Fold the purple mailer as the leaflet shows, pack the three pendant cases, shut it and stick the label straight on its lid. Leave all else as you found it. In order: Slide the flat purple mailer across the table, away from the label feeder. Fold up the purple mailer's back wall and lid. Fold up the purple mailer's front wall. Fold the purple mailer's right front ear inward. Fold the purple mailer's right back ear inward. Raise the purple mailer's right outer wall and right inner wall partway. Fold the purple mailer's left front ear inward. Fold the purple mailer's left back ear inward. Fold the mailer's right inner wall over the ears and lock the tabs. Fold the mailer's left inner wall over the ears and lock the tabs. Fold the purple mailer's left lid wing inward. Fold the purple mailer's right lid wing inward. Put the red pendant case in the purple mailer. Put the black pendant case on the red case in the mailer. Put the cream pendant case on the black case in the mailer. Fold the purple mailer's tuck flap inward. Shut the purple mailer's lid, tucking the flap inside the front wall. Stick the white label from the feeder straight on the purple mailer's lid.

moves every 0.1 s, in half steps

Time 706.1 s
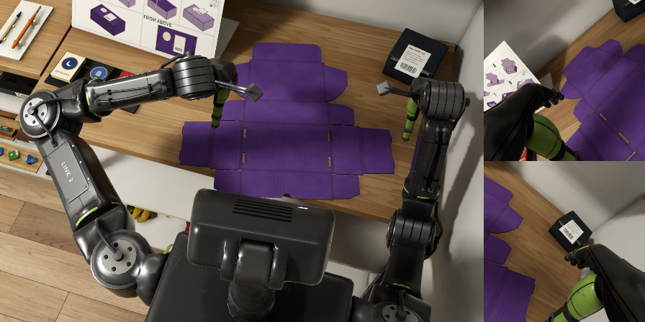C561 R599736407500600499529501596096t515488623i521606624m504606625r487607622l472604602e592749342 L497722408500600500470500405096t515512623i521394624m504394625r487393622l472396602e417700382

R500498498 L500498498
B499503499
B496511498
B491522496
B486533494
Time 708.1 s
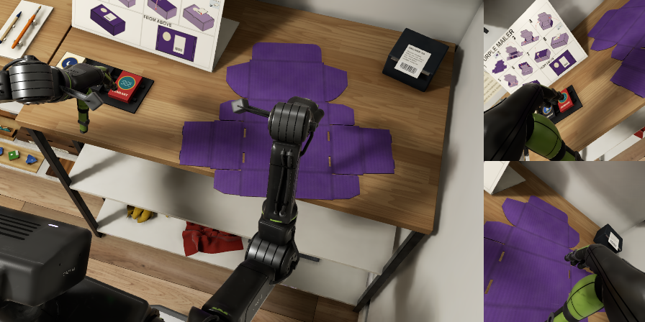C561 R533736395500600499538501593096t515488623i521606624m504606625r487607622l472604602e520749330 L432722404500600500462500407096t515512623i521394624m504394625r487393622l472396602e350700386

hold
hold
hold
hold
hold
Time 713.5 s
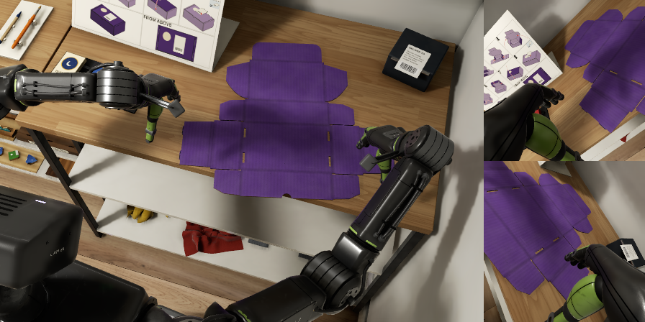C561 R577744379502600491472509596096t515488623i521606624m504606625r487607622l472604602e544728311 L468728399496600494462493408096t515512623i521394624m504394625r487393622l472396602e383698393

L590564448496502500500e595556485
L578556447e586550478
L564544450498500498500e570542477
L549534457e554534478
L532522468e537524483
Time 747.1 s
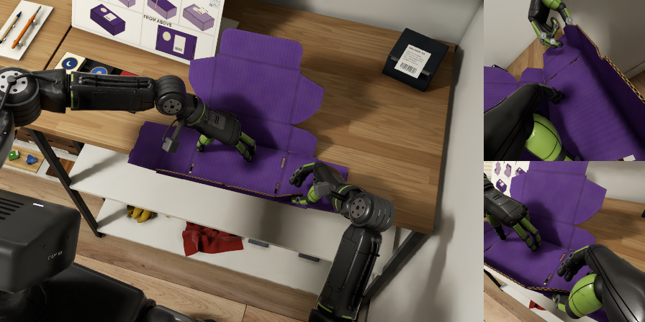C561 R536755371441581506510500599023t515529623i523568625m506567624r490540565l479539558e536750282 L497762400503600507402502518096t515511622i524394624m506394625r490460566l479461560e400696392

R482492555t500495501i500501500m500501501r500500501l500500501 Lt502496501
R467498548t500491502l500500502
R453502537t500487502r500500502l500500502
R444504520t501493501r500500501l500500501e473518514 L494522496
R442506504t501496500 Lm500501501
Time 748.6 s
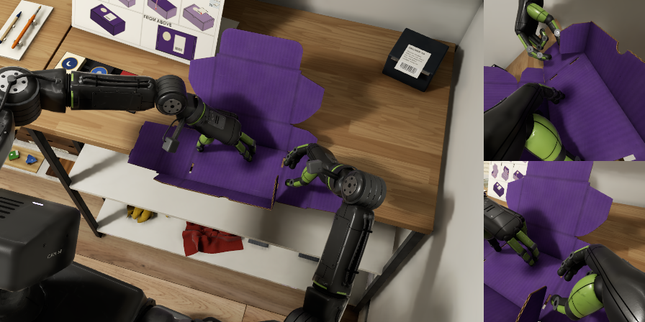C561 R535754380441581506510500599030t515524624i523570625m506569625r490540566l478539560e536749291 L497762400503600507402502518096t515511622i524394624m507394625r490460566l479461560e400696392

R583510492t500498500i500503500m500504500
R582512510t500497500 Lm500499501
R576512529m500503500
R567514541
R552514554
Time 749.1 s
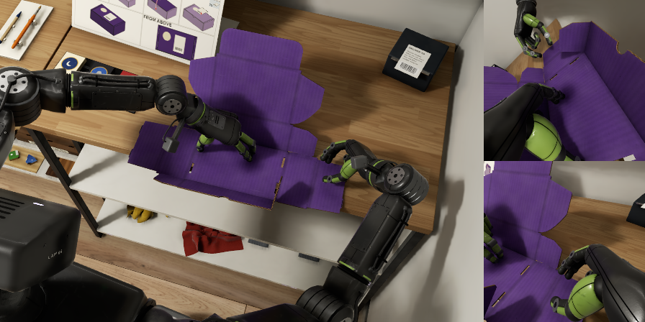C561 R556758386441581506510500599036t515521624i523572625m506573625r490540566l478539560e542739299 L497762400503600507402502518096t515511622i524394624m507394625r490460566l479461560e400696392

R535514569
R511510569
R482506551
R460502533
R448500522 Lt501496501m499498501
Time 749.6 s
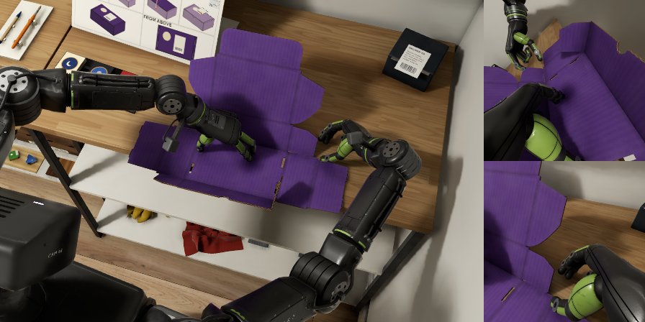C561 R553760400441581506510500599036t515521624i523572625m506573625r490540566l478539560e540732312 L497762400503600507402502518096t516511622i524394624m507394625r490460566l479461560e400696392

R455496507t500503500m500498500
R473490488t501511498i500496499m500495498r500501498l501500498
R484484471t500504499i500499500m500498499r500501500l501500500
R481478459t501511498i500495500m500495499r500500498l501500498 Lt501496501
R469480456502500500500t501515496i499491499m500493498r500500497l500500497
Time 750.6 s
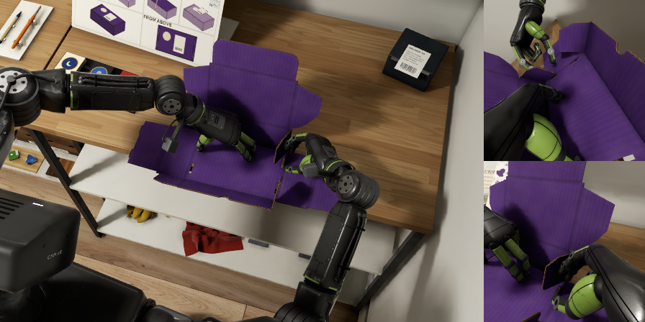C561 R532757392444579524510478597031t515523625i524569625m506569625r490540565l479539559e531751295 L497762400503600507402502518096t515511622i524394624m506394626r490460566l479461560e400696392

R459522535528500498500
R469530542518500499500i500502501
R480528535510500499500 Lm500497500
R491516519t500501500i499499500
R509496491494500500500t499500500
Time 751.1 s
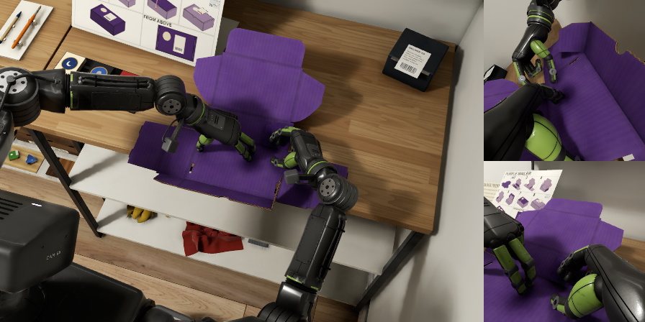C561 R526761399445576533510466594029t516525624i524570626m506567625r490540566l479539560e523756296 L497762400503600507402502518096t515510622i524394624m506394626r490460566l479461560e400696392

R527472462482500503500m500504501 Lm500497500
R544458451474500504500 Lt502497501
R551466461470500504500m500501500e548462507 Lm500497500
R552476472468500504500t500497500i500503500m500502500
R554476476468500504500 Lm500497500
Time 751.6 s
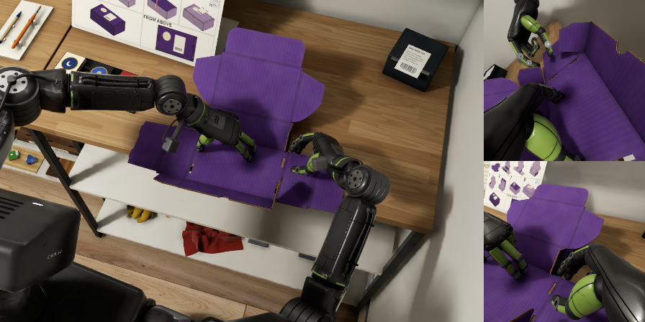C561 R538753388442581513511492599033t515523624i524571626m506571625r490540566l479539560e534748296 L497762400503600507402502518096t515511622i524394624m506394625r490460566l479461560e400696392

R546476473480500499500
R530480468505498486500
R518484465521498479500 Lm499496500
R515484463528498478500
R514486465528498478500
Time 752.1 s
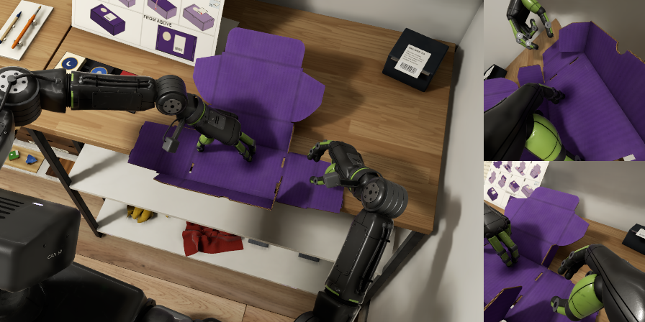C561 R546749380454586521508480598035t515522624i524572626m506572625r490540566l479539560e539747289 L497762400503600507402502518096t515511623i524394624m506394625r490460566l479461560e400696392

R512488465528500478500
R508488465527502480500
R502490464525504480500
R499492464525504480500t500498500i500501500m500502500
R497492462525506480500 Lm500496500
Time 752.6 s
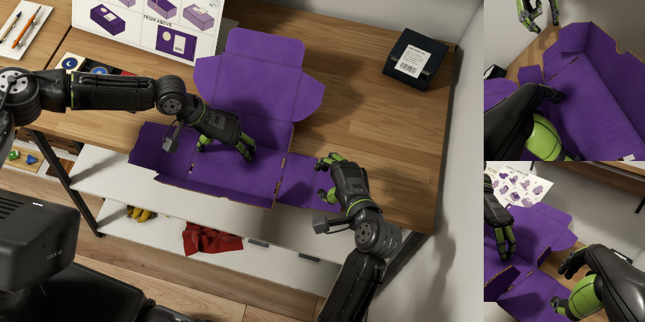C561 R549746371473585545504455589037t515521624i524573626m506573625r490540566l479539560e533754274 L497762400503600507402502518096t515511623i524394624m506394625r490460566l479461560e400696392

R497492462527506480500
R497494464527506480500e447532458 Lt502497501
R498500466525508480500
R498508468525508482500
R498532472525506484500t500497500i500503500m500503500
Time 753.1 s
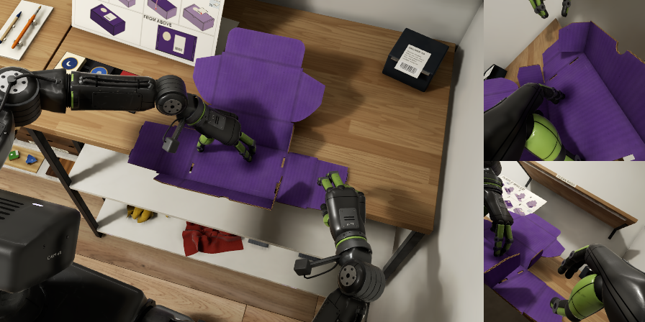C561 R549746361491574567499433574039t515520624i524573626m506574625r490540566l479539560e519762261 L497762400503600507402502518096t515511623i524394624m506394625r490460566l479461560e400696392

R498564478525508488500
R499582488527510492500
R498582498528510494500e418522500 Lt503498500
R500560502522510498500e448512502
R502530502510506499500e478504498 Lt503497501
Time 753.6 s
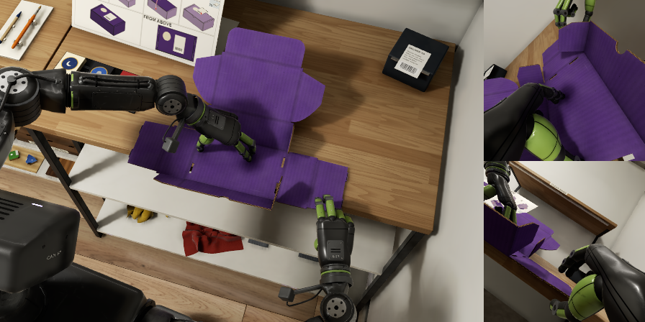C561 R549764360502557582501418557044t515517624i524576626m506577625r490540566l479539560e498768258 L497762400503600507402501518096t515510622i524394624m506393625r490460566l479461560e400696392

Lm500496501
hold
Lt503497501
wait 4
Lt503498500
hold
hold
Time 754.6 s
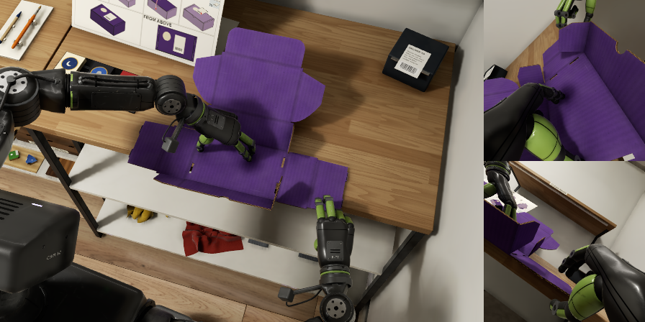C561 R549764360502557582501418557044t515517624i524576626m506577625r490540566l479539560e497768258 L497762400503600507402502518096t515510623i524394624m506393626r490460566l479461560e400696392

R505500518e518496501 Lt503497501m500496500
R510500533e534494504
R511500539e531496514
R509496537498498500500
R506470526486494501500 Lm500496499
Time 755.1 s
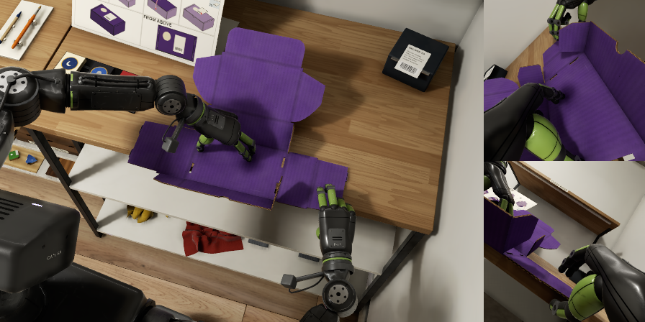C561 R551763367501558582500418558044t515517624i524576626m506577625r490540566l479539560e504767261 L497762400503600507402502518096t515510623i524394624m506394626r490460566l479461560e400696392

R501446516474488500500
R497434512470486498500
R491436511468486498500t500502500i500498500m500499500
R485440511468484498500t500503500i500499500m500498500
R479444513470482498500t500504500
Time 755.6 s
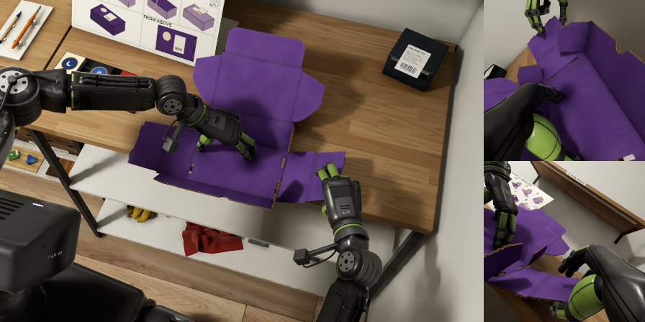C561 R549749370493578562490437577044t515516625i524575626m506576625r490540566l479539560e529756260 L497762400503600507402501518096t515511623i524394624m506393625r490460566l479461560e400696392

R473452512476478498500
R469460512480474497500i500498500 Lm501496501
R467468512482470495500t501505499i500496499m500497499r500500499l500500499e543464541
R463470511484468495500t501509499i500494499m500495499r500500497l500500497
R459474511484468495500t500502500i500500499m500499500r500500501l501500500 Lt503497501
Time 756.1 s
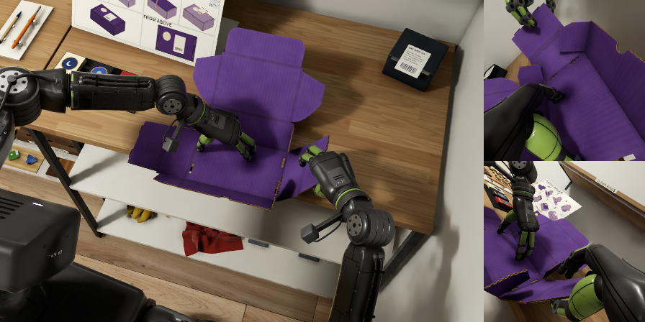C561 R541739372484589543467454583036t515521624i524571625m506573625r490540565l479539559e543745271 L497762400503600507402502518096t516511623i524394624m507393625r490460566l479461560e400696392

R457478513484470495500i500502500l500500501 Lm500497500
R455482513484470493500t500498500r500500502
R453486513485470491500t501501500m500500501
R453490513487470491500t502506499i500498500m500497499r500500499l500500499 Lm499496500
R451494513487470489500t502511499i500496500m500495499r500500497l501500497
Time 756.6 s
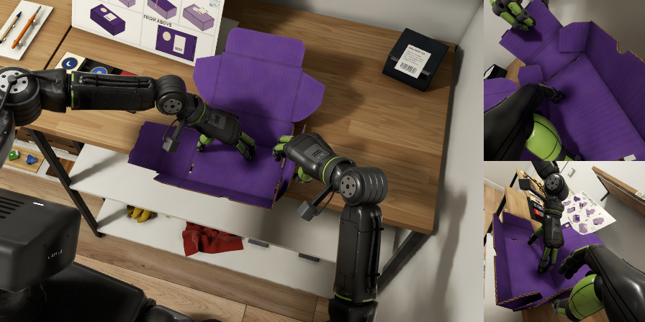C561 R529735375481595525441469575036t514521624i524573625m506572625r490540566l478539559e548737285 L497762400503600507402502518096t516511623i524394624m507394625r490460566l479461560e400696392

R449496512487470489500t502512498i499495499m500495498
R449498512487468489500t501497501i500501501m500501501r500500501l500500501 Lt503497500m499496501
R451504513489470487500t500493501i500502501m500503501l500500502
R457506509491474487500t500491501
R490498501498494498500l500500501 Lt503497501
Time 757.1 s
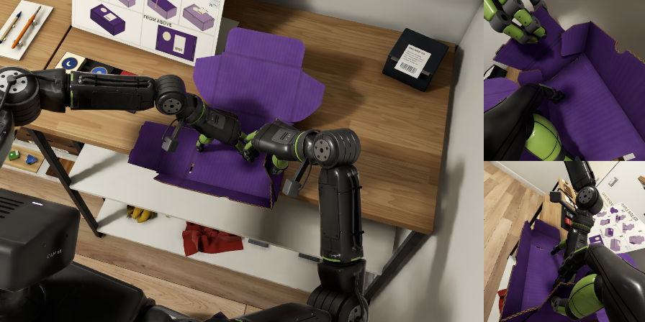C561 R516736377488599509420485558036t514521625i524572626m506571625r490540566l479539559e547732300 L497762400503600507402502518096t516510622i524394624m507393626r490460566l479461560e400696392

R529488492507518509500
R547482487511530513500
R549482485513530513500t501501500 Lm499497500
R551484488513530513500t501502500
R553484488513530511500
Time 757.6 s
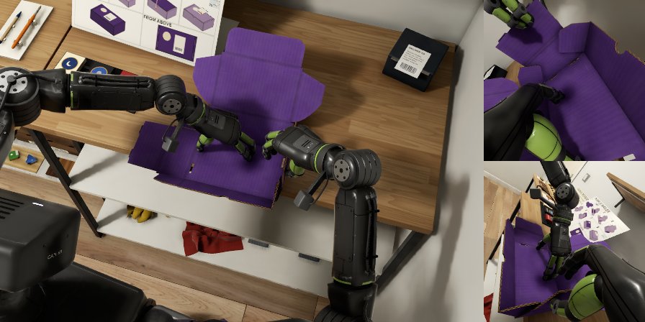C561 R527732375482596522437472572038t515519625i524572626m506572625r490540566l478539559e549734288 L497762400503600507402502518096t516511622i524394624m506394626r490460566l479461560e400696392

R549480489513528509500t501503500
R543474493511526509500t500499500i500504500m500504500 L494516496
R528460508508520507500 L492484495498496504500m499497500
R511448519506512502500m500503500 L490446495494490502500t503494502i500503501m499501500
R499462514504506500500 L486420495490482497500t499498501m500505499
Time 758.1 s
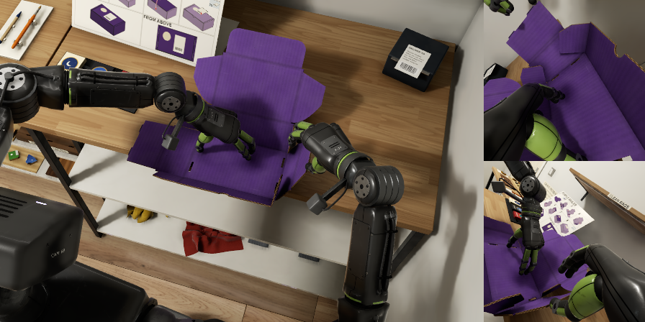C561 R537724377481592534455461580041t515519625i524575626m506575625r490540566l478539560e551733283 L496757400502600505401501515096t518507623i524394624m505392626r490460566l479461560e398693392

R492484503500500498500t500497500i500502500m500502500 L479424490488478495500t497499501i500506501m501507500e470450506
R483502507497488492500e498496526 L475442490486476493500e464456503
R475510514491476485500t500496500i500504500m500504500 L471458490486474493500t498494501i500502501m501501501e460464501
R471516520489472481500 L465478490486474495500t499485501i500503501m500504500r500499499l500500498
R473510520489472481500t500496500i500504500m500504500 L463482491486476493500t500496500i500504500r500500501l501500500
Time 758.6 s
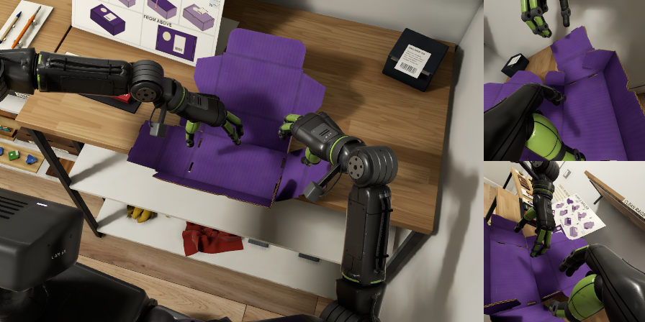C561 R532724380485595527441469575049t515515625i524579626m506579625r490540566l478539560e551731292 L490744397508600494401507491086t515500625i523400626m506398626r490460565l479461559e387682393

R471512518489470481500 L459490489486476493500i500503499l500500501
R469514518489470481500t500495500i500504500m500504500 L457494489486476493500t500502499i500501499m500504500l500500501
R471514518489472481500 L459494489486478495500i500503500m500505500
R473514518489472481500t500495500i500504500m500504500 L459492487486478495500t500496500i500505500m500505500
R471514518491472481500 L459492487486476495500m500505500
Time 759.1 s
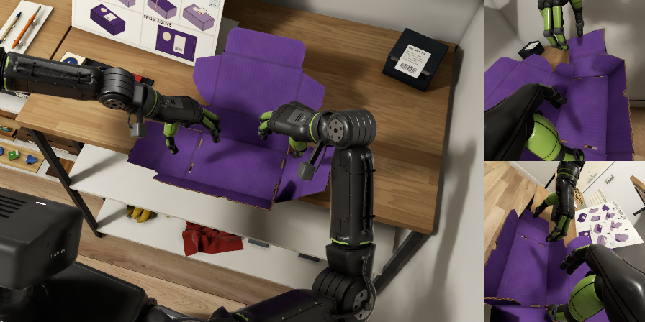C561 R526729385497599515419489558059t515509625i524584626m507584625r490540566l478539560e549725306 L479742394517597484406511468077t515498624i523407626m506406625r490460566l479461560e374678392

R471516516491474483500t500496500i500505500m500505500 L461492487486476493500t500495500i500504500m500505500
R471524516493480487500 L459494487486476493500i500504500m500505500
R473534516497488492500t500495500i500505500m500505500 L459494489488476495500t500496500i500505500m500505500
R473544516498494496500 L461498489486476495500t500496500m500505500
R475550516t500494500i500505500m500505500 L463506487484474493500t500496500i500504500m500505500
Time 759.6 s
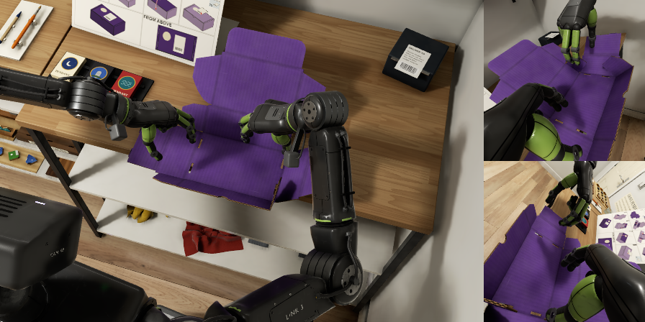C561 R518737389505599509410500544072t515503625i524590626m507590625r490540566l478539560e544725313 L469741391527594478417511446064t515492625i523413625m506413625r490460566l479461560e360679389

R477552514 L467516488484472493500t500496500i500505500m500505500e463530491
R479552513 L469522490484472493500t500496500m500505500
R483556509 L469524490484472493500t500496500i500505500m500505500
R490562505 L469526490484470493500t500496500i500505500m500505500
R496564502 L471526490482468493500t500496500i500505500m500505500
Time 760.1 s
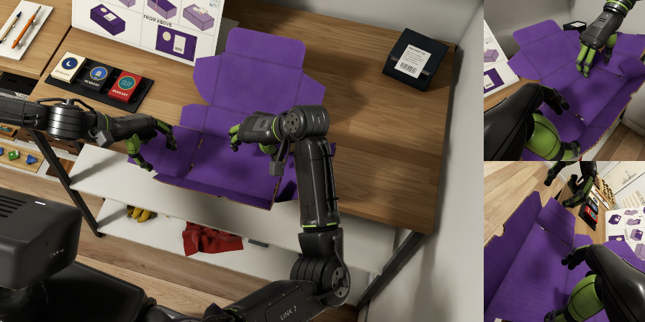C561 R514753393505599509410500544080t514499625i524594626m507594625r490540566l478539560e540732312 L461746388541588474435508424051t515486624i523420625m506421626r490460566l479461560e349690386

R498560500 L471526490482470493500t500496500i500505500m500505500
R500546498 L469524490484470493500t500496500i500505500m500505500
R500528498 L473526488486472493500t500496500i500504500
R500518498 L495534488490482495500t500496500
R500524498 L517538489t500494499i500503499m500504499r500500499l500500499
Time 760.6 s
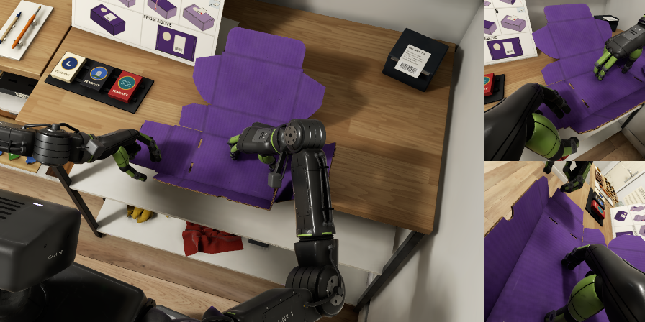C561 R513763393504599511410499544080t514499625i523594626m507594625r490540566l478539560e539736310 L455754386553581474456500410038t515480625i523427625m506427625r490460566l479461560e343702382

R500526498i500501500 L518526495t500498500i501501500m501500500l501500500
Rt501505501i500499500m500497500r500500499l500500499 L508510501m500499500l501500500
Rt501510501i500497500m500495500r500500497l501500497 Ll500500501
Rt501511501
Rt501510501i500496501r500500497l501501497
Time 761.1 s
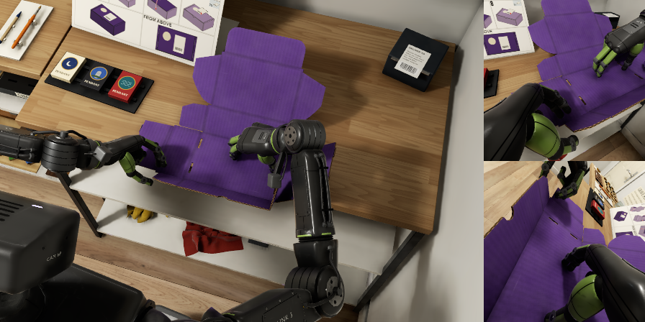C561 R513763393504599511410499544078t514499625i523594625m507590625r490540564l479539557e539736310 L457758385553581474456500410036t515479624i524428625m506427625r491460566l479461560e345705383

Rt501508501i500497501m500501500r500500497l501501497
Rt501506501m500502500 L502500502
Rt501504500i500498500m500503500r500501498l500501498 L504500506e504492502
Rt501503500l499500500 Ll500500499
Rr499501500
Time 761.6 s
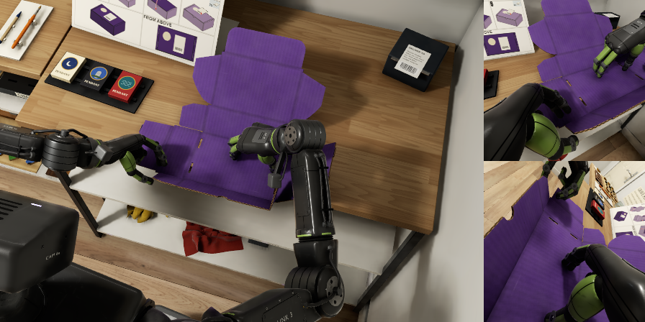C561 R513763393504599511410499544079t514498624i523594625m507592625r491541560l479540554e539736310 L457757386553581474456500410036t515479624i524428625m506427625r491460566l479461560e346703383

Ri500499500m500501500r499500501l500500502
Rr500500502l501500502 Lr500500501
Rt501503501m500501500r500500502 L506500498
Ri500500501r500500502l500499502 L523500490
L533498486t500498500i499501500m500501500
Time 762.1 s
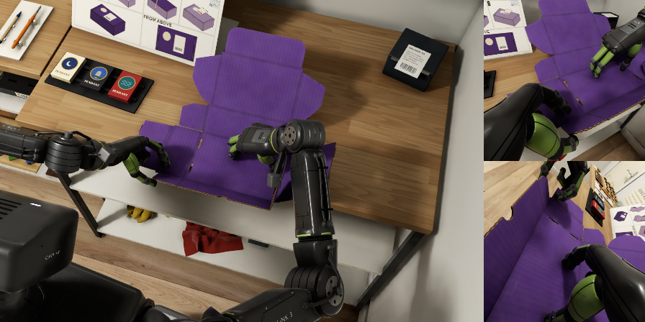C561 R513763393504599511410499544080t514498624i523593625m507593625r490541563l479539557e539736310 L460758384553581474456500410036t515479624i524428625m506427625r491460566l479461559e348704384

Rt501503500r500500502 L526492498500502500500t500492499i499504499m500503499r500499499
Rt501504500 L515484515t500498500i500501500m500501500
Rt501507501i500498500m500498500r500500499l501500499 L516476533t500492498i500504499m500504499r499500498l500500499
Rt501506501m500499500r500500497l501501498 L525474542t501487497i499506499m500506499r499500497l501500497
Rt501505501i500499500 L540482537t501488497i499506499m500506498e537480517
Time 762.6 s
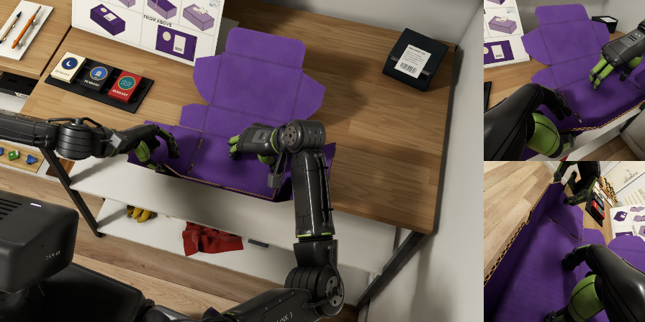C561 R513763393504599511410499544079t514498624i523594625m507592625r490541562l479540556e539736310 L466753390553581474455500410020t514469623i523434624m506433624r490460564l479461557e353702387

Rt501504500m500501500r500500499 L552490526t501505501i500498501m500499501r500500502l500500502e551488520
Rt501503500l500500501 L557496510t501511502r500500502l500500502e557498518
Rr500500501 L558502496t501512503m500496502r500500502
Rm500501500r500500502 L556506480t503507501r500500501l500500501
Rl500500501 L546514467t503504501
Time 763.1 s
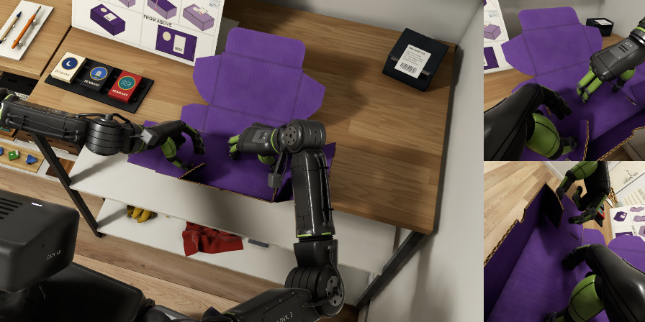C561 R513763393504599511410498544080t514498624i523594625m507593625r490541563l479540557e539736310 L481753390553581474455500411034t514479625i523431625m506430626r490460566l478461559e367702391

Rt501503501i501500500 L535524460t504501501
Rr500500501l500499501 L525528464m500501500
L512518479t502499500
L498500500t501500500
Rl501500501 L480476529e476470502
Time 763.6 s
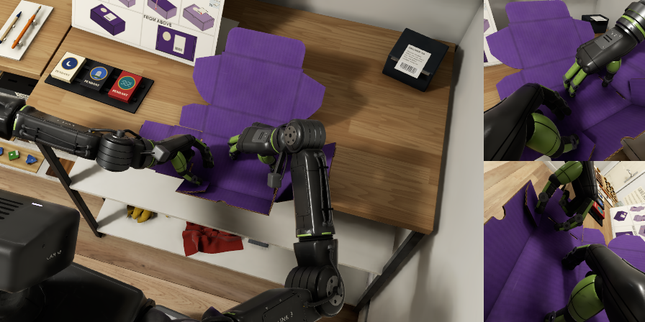C561 R513763393504599511410499544080t515498624i524594625m507593625r490541564l478539558e539736310 L484756385553581474455500411032t517477625i523431625m506431626r490460566l478461560e373707391

Rr500500501 L460464549t499500500e454454501
L442474554t498499499e436460494
Rt500502500 L432490551t498498499
L428502551
L430512553t499502500i500497500m500497500
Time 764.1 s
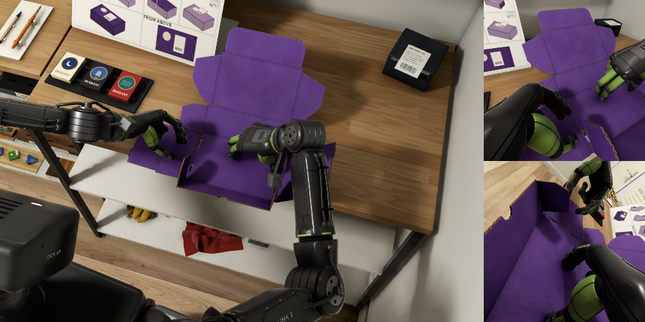C561 R513763393504599511410499544080t515498624i524594625m507593625r490541565l479539559e539736310 L467752399553581474455500410030t515476624i523431625m506431626r490460566l478461560e357699389

Ri500500501 L438516562
L449514569e467476488
L463516574e488470497
L481520577e512476507
L505524579
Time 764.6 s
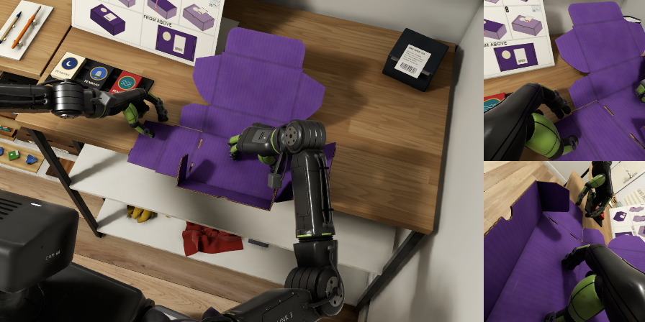C561 R513763393503599511410498544080t514498624i523593626m507593625r490541565l479539559e539736310 L456757418553581474455500411035t515478624i523428625m506428626r490460566l478461560e350693386

L527520574
L541514547
L549506517
L554504496
L549500485t500497500i500501500m500502500l501500500
